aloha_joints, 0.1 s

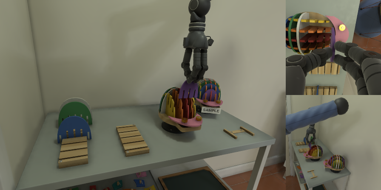R joints 125 45 -121 131 -69 19 21, 568 -217 1068, -5 4 -100, -87 48 6, 0, tips 0 -12 176, 15 11 177, -15 10 178. Torso joints 716. Camera 267 432 1216, 62 -72 -32, -75 -66 5
[2.189, 0.784, -2.107, 2.286, -1.204, 0.324, 0.374, 0.00, 0.000, -0.012, 0.176, 0.015, 0.011, 0.177, -0.015, 0.010, 0.178, 0.716]

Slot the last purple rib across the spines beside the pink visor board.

[2.171, 0.784, -2.115, 2.286, -1.205, 0.305, 0.371, 0.00, 0.000, 0.010, 0.165, 0.015, -0.006, 0.170, -0.015, -0.007, 0.170, 0.716]
